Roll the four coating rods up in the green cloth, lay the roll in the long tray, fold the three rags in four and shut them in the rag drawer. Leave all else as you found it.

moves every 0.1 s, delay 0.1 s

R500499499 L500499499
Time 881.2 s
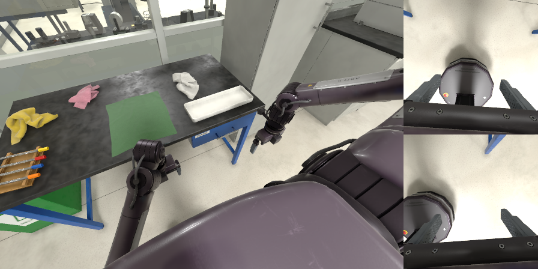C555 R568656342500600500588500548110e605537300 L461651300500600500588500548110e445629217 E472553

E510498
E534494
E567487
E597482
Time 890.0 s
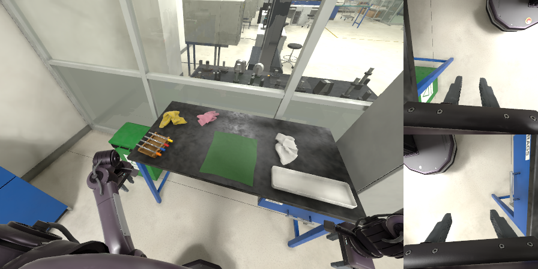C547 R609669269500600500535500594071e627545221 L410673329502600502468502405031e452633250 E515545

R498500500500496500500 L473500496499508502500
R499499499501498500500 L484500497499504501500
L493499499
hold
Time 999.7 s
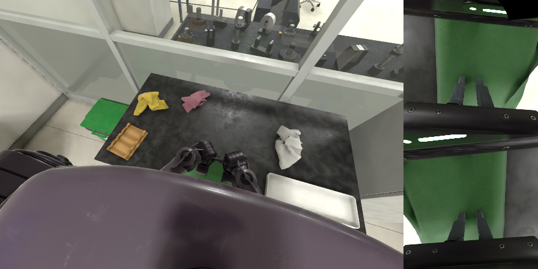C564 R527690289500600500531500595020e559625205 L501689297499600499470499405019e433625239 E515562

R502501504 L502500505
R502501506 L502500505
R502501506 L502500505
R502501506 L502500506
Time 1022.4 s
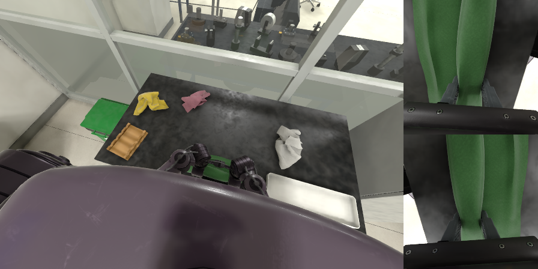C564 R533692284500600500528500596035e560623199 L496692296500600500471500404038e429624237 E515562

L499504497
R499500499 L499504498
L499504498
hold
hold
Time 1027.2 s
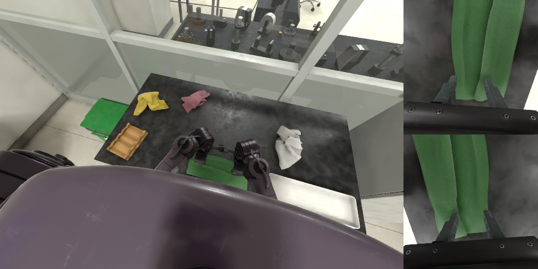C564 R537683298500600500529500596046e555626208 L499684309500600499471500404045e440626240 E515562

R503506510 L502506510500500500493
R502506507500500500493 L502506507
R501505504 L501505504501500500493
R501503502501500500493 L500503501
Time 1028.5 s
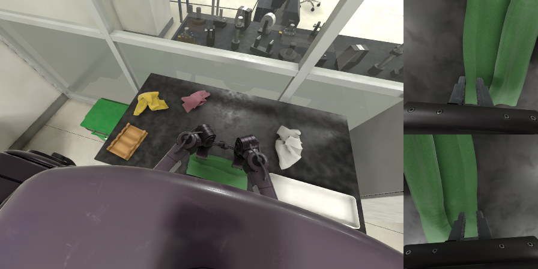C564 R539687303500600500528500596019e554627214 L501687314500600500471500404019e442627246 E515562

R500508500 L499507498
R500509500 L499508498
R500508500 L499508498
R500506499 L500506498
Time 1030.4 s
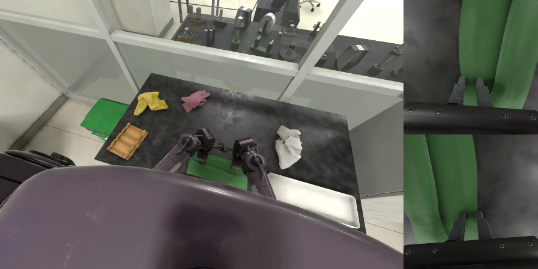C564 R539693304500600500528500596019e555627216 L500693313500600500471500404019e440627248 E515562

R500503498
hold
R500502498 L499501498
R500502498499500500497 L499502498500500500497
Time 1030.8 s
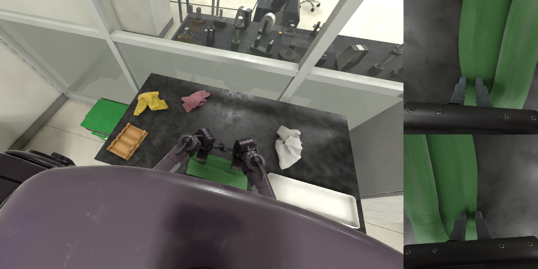C564 R539693304500600500528500596016e555627216 L500693313500600500471500404016e440627248 E515562

hold
R500503497500500500500 L499502498
hold
R500502497500500500497 L499501498500500500497
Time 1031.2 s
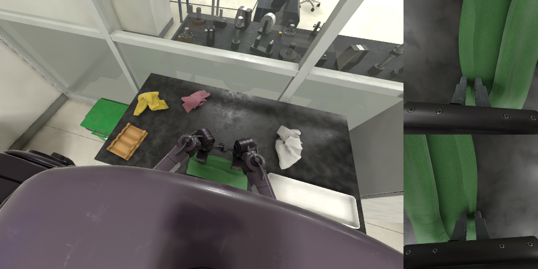C564 R539693304500600500528500596014e555627215 L500693313501600501472501404014e440627247 E515562

L499502498
R500503497 L499502498
hold
R500503497499500500497 L499502498499500501497
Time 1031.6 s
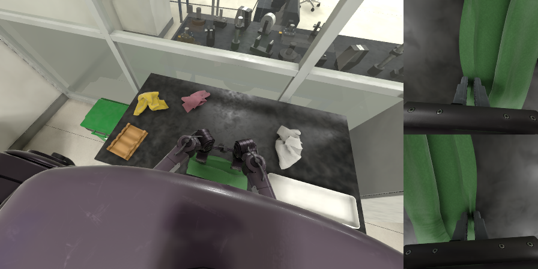C564 R539693303500600501529499596011e555627215 L500693313501600501472501404011e440627247 E515562

R499503497
R500503497499500500504 L499502498500500500503
hold
L499502498500500500497
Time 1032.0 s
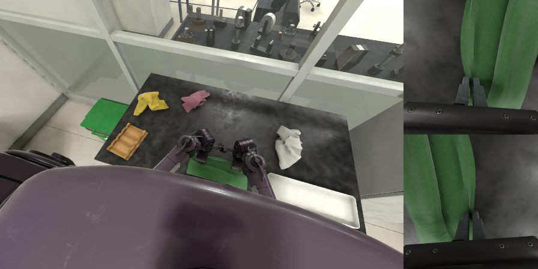C564 R539693303500600500528500596005e554627215 L500693312501600500472501404006e440627247 E515562

R500502497 L499502498
R500502497500500500497 L499502497
R500503497 L499502498499500501497
hold
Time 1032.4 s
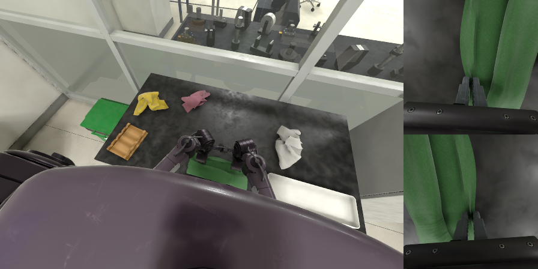C564 R539693303500600500528500596009e555627214 L500693312501600500472500404002e440627247 E515562

L499501499500501500506
R500503498499500500504 L499501498500501500505
L499502498500500500500
R500502497
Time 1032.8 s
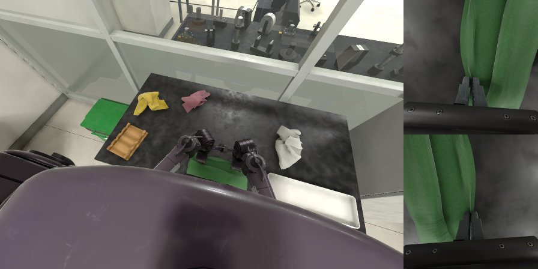C564 R538693303500600500528500596002e555627215 L500693312500600500471500404005e440627247 E515562

hold
L499502498500500500497
R500503498
R500503498500500500497
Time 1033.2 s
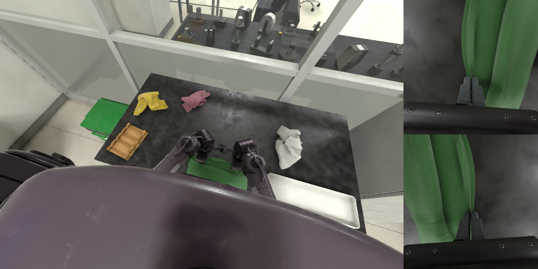C564 R538693303500600500528500596002e554627214 L500693312501600500471501404002e440627247 E515562

R500503497
L499501498500500501497
hold
L499502499
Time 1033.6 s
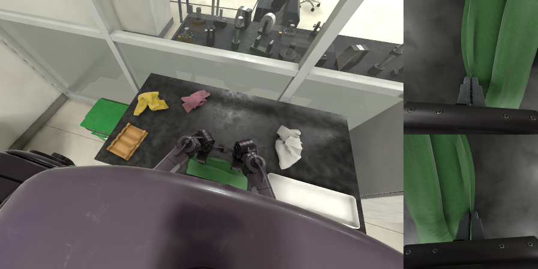C564 R538693303500600500528500596002e555627214 L500693312500600501472501404001e439627247 E515562

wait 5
L499501499
hold
hold
hold
R499502497
R499501496 L499499499
R499498495 L498497498
R498495494499500499500 L498494498
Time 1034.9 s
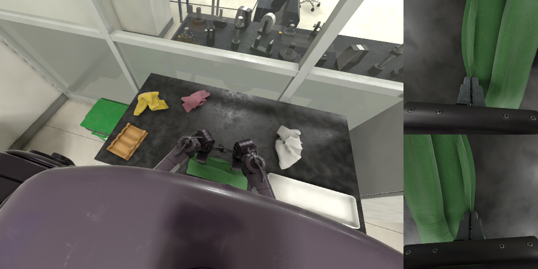C564 R538693302500600500528500596002e555627214 L500693312500600500472500404001e439627247 E515562

R498492494 L499492498499500500500
R499492494 L499492497
R498492493501500500500 L499491497501500500500
R498491493502500499500 L499491496503500499500
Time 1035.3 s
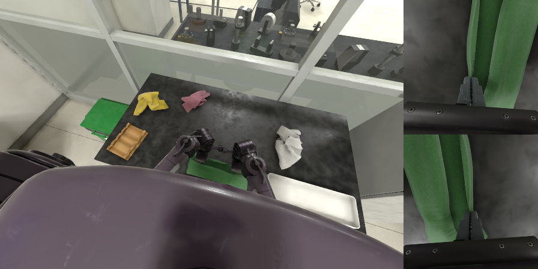C564 R537690299501600500528500596002e556626211 L499690311500600500472500404001e440627244 E515562

R498491493503500499500 L498492495503500499500
R498492492504500499500 L498492493503500499500
R498493492504500499500 L498493492504500499500
R499494493503500499500 L498494491504500499500
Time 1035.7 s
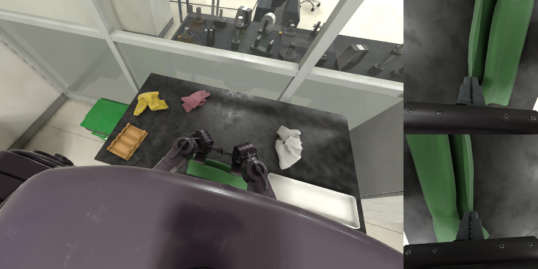C564 R536686296502600505528495596002e560625206 L499686308502600505472505404001e434626242 E515562

R498496493504500499500 L497496491504500499500
R497498492504500499500 L498498492504500499500
R497499491504500499500 L498499492504500499500
R498499490505500499500 L497499490505500499500
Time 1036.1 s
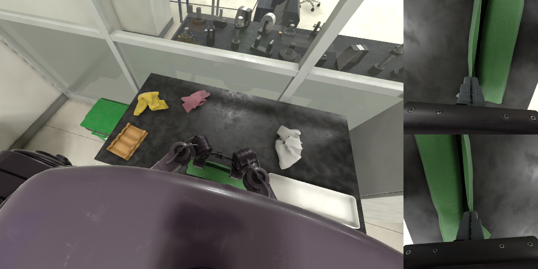C564 R536685294503599510528490595002e564624203 L498685305503599510472510405001e428625242 E515562

R498499490505500499500 L497499490505500499500
R497499490505500499500 L498499490504500498500
R497500490504500499500 L498499490504500498500
R497500490504500499500 L498499490504500499500
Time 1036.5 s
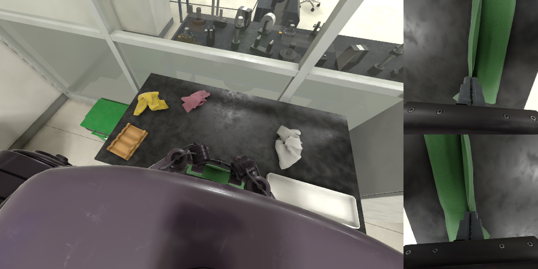C564 R535685289505598518528481594002e576621201 L497684301505598518472518406001e416621247 E515562

R497500491504500499500 L498501491504500499500
R498501492504500499500 L498502491504500499500
R497503491504500499500 L497502491504500499500
R498503491504500499500 L497503491504500499500
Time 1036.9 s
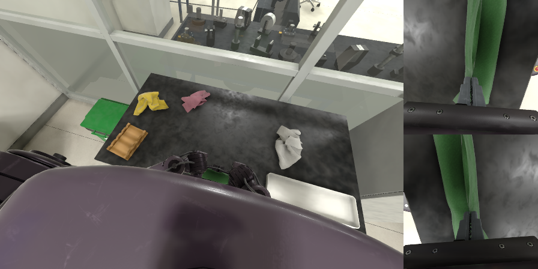C564 R534685286507597523528476593002e584618202 L496685298506597523472524407001e409618253 E515562

R498503492504500499500 L498504492504500499500
R498504492503500499500 L498503493503501499500
R499503494 L498502494
R499501496501500500500 L499502496501500499500
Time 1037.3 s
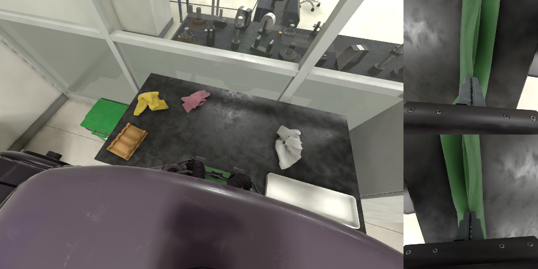C564 R533687283508596528528470591002e592615207 L495686294507596529472529409001e404614263 E515562

L499501498
R500500499 L499500499
hold
hold
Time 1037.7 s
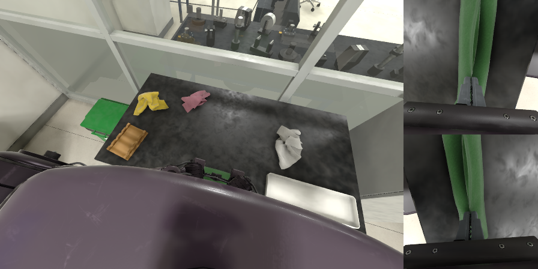C564 R533687282508595529528470591002e593614208 L495687294508595529473530409001e403613264 E515562

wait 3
L500500498
R499500497 L499501497
R499501496 L499501496
R499501497 L499501496
R499501497 L499501497
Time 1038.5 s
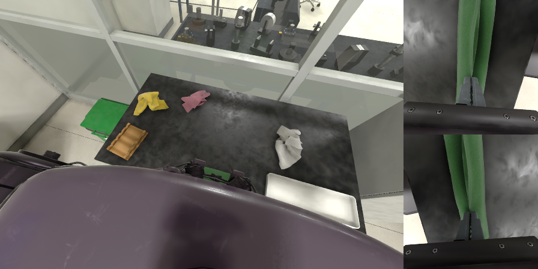C564 R532687281508595529528470591002e593614208 L495687293508595529473530409001e403613265 E515562

R499501497 L499501498
L499500498
hold
R500500499
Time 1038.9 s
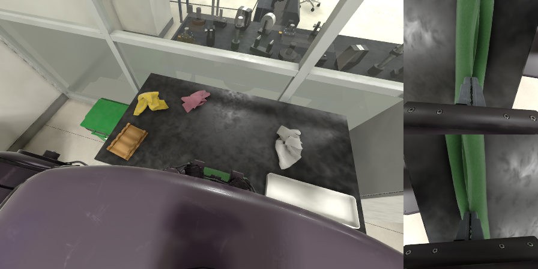C564 R532688280508595529528470591002e594614208 L494688292508595529473530409001e403612265 E515562

hold
L500500499
R500499499501499500510 L500500499501500501510
R500500498500499500505 L500500499501500501505
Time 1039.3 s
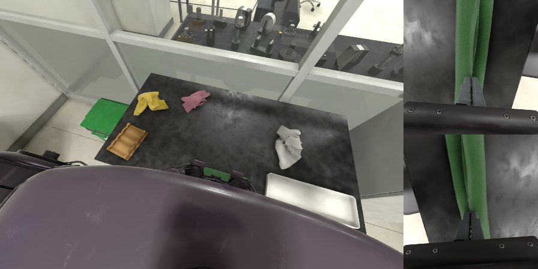C564 R532688280508595529527470591002e594614208 L494688292508595529473530409001e403612265 E515562

R499500497500500500510 L499500497500500500510
R498500495 L498499496
R499500495500501499509 L498499495500500500513
R499500496 L499500495
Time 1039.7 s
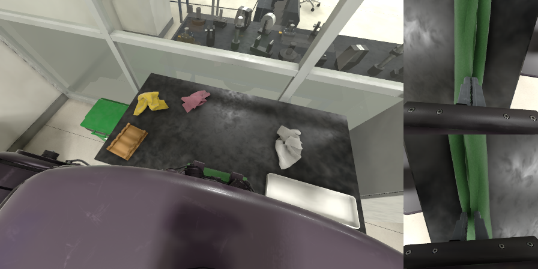C564 R532688279508595529527470591010e594613208 L494688291508595530473531409001e403612267 E515562

R499500497500500500500 L499500496
hold
hold
hold
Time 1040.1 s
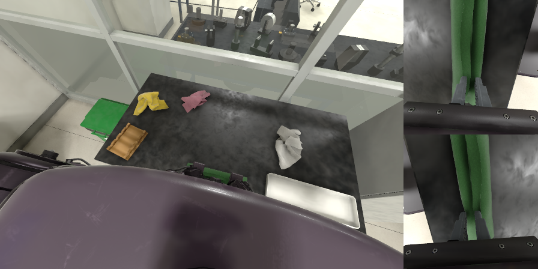C564 R532688278509595529527470591015e595613209 L494688290508595530472531409014e403611267 E515562

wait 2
R500498498499500500500 L499498498499500500500
R499496496498500501503 L499497497498500500503
R498493495497500501500 L500494495497500500500
R498490495496500501507 L500491494496500501506
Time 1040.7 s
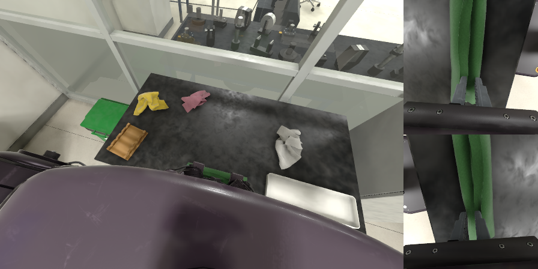C564 R531687277508596527528472592015e594613207 L493687289507596527472528408014e402612265 E515562

R498489496495499502500 L501489495495500502500
R499489497494499502519 L498489498494500502512
R499489500494500501500 L493489503494500501500
R499490504495500501513 L486490509494500502506
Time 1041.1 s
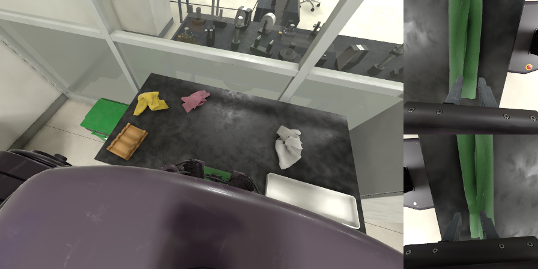C564 R531683276505598519527480594034e588615199 L493682288505598519472520406027e405615252 E515562

R499491508495500501500 L479490516495500502500
R499491510494501501513 L473491521495499502506
R498492510494500502500 L469493523495499502500
R497493508495500502509 L469493522495500502500
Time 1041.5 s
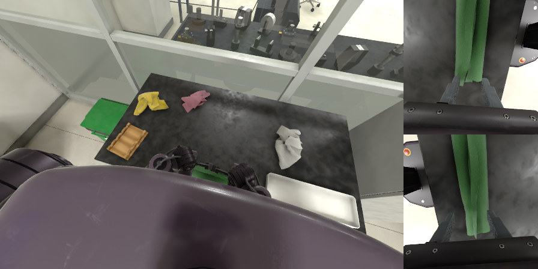C564 R531679281503599510528489595060e575619196 L483679296503599510472510405039e416618230 E515562

R496494505496500501500 L471493519496500501500
R496494504497500500509 L473494516498500501500
R495495503497500500500 L473494516498500502500
R495496503498500501508 L473495515498499502500
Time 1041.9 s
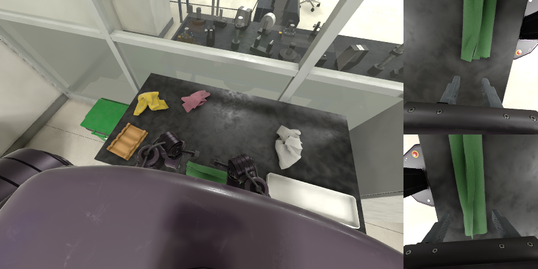C564 R529676283502600504528496596078e566622198 L470676303501600504471504404039e435620219 E515562

R495496503498500501500 L475496512498499501500
R495497501498500500500 L478497510498500501500
R497498500498500500500 L485498507
R499499499 L491499504
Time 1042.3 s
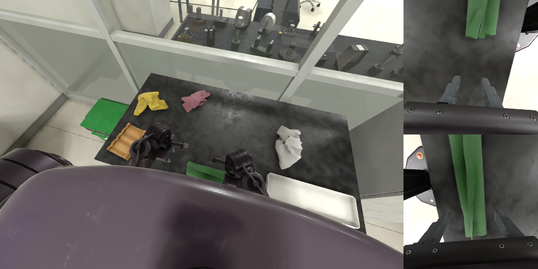C564 R527675284501600500528500596086e563624201 L460675308500600500471500404039e446621221 E515562

R499500499 L496499501500500500500
R499500499500500500503
L500499499
hold
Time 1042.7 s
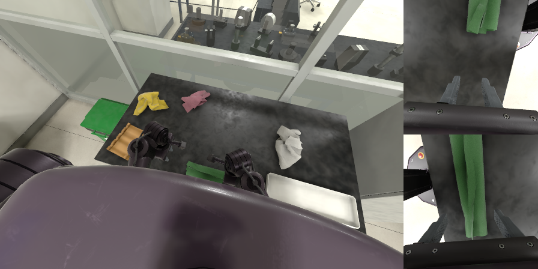C564 R526675284501600499528500596086e562624201 L458675309500600500471500404039e448622222 E515562

hold
R500499499
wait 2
R497502500
R493505501
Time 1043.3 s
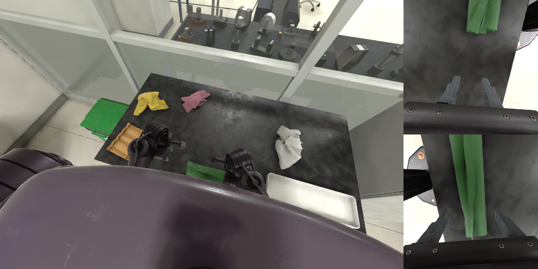C564 R526675284500600499528500596089e562624201 L458675309500600500471500404039e448622222 E515562

R488508504
R483512505
R481514505
R482515505
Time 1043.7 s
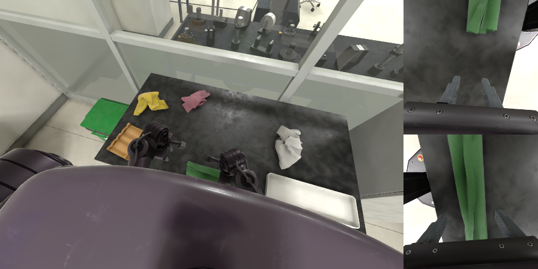C564 R520679286501600499528501596089e561625207 L458675309500600500471500404039e448622222 E515562

R487514504501500501500
R493513501
R496513500
R497512500
